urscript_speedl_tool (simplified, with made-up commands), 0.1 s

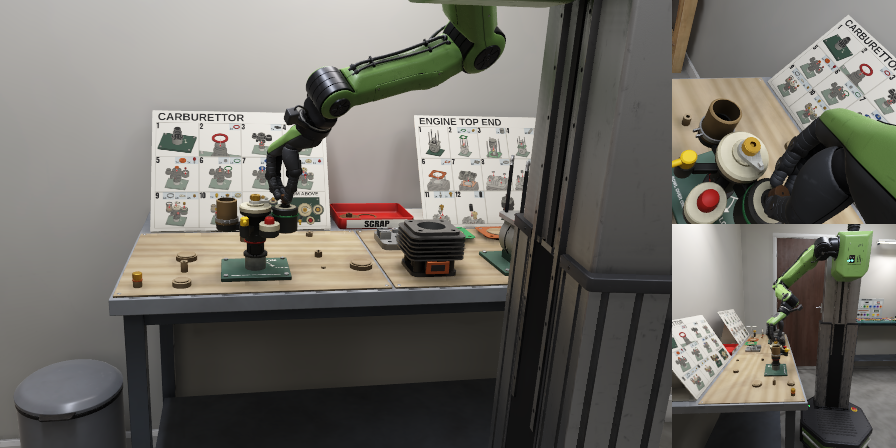R -87 262 1122, 0 100 0, -66 0 75, 9, tips 18 34 124, 23 57 124, 6 58 124, -10 41 59. Base. Camera 414, 1 27 96, 100 -4 0

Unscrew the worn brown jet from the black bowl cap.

speedl(in_tool([0.011, 0.006, -0.002, 0.02, -0.03, -1.88]), a=5)
rq_move(255)
set_thumb([-0.011, -0.001, -0.001])
set_index([0.000, 0.000, 0.000])
set_middle([0.000, 0.000, 0.000])
set_ring([0.000, 0.000, 0.000])
set_base([0.000, 0.000, 0.00])
